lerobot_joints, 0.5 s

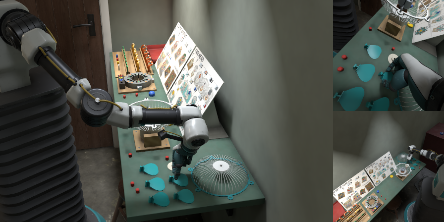R joints 13 54 56 79 -90 -81, 304 -578 37, -29 -6 -96, 53 82 -21, 17, tips 15 25 124, 15 69 126, 7 43 74, -10 40 66, -21 39 60. Torso joints 439. Base. Camera -338 -1303 848, 55 67 -50, 77 -64 -1
{"j1.pos": 13.3, "j2.pos": 54.3, "j3.pos": 56.0, "j4.pos": 78.8, "j5.pos": -90.1, "j6.pos": -80.7, "grip.pos": 17, "thumb_x.pos": 14.9, "thumb_y.pos": 24.6, "thumb_z.pos": 124.4, "index_x.pos": 15.2, "index_y.pos": 68.7, "index_z.pos": 125.7, "middle_x.pos": 6.6, "middle_y.pos": 43.5, "middle_z.pos": 74.3, "ring_x.pos": -9.8, "ring_y.pos": 40.2, "ring_z.pos": 66.0, "little_x.pos": -21.5, "little_y.pos": 39.3, "little_z.pos": 59.7, "t1.pos": 438.7, "forward.pos": 0.0, "left.pos": 0.0, "turn_left.pos": 0.0}

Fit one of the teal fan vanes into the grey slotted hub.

{"j1.pos": 11.2, "j2.pos": 53.9, "j3.pos": 56.1, "j4.pos": 79.4, "j5.pos": -87.8, "j6.pos": -82.1, "grip.pos": 17, "thumb_x.pos": 14.7, "thumb_y.pos": 24.0, "thumb_z.pos": 124.7, "index_x.pos": 14.9, "index_y.pos": 68.6, "index_z.pos": 125.7, "middle_x.pos": 6.6, "middle_y.pos": 43.4, "middle_z.pos": 74.3, "ring_x.pos": -9.8, "ring_y.pos": 40.2, "ring_z.pos": 66.1, "little_x.pos": -21.3, "little_y.pos": 39.3, "little_z.pos": 59.8, "t1.pos": 438.7, "forward.pos": 0.2, "left.pos": 0.0, "turn_left.pos": 0.0}
